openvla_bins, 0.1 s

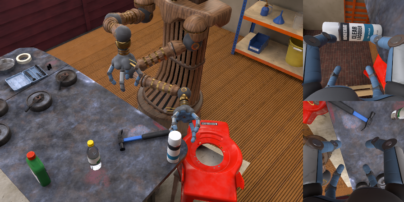R -144 -101 1582, -1 80 60, -99 -7 8, 99, tips 0 -59 179, 59 0 179, 0 59 179, -59 0 179. L 178 178 1565, -7 79 -61, -74 37 56, 132, tips 0 76 179, 76 0 179, 0 -76 179, -75 0 179. Camera 2064, 0 -71 -71

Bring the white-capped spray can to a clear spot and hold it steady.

128 127 127 129 129 128 129 128 128 128 128 128 128 128 128 128 128 128 128 120 125 127 122 134 131 172 128 128 128 128 128 128 128 128 128 128 128 128
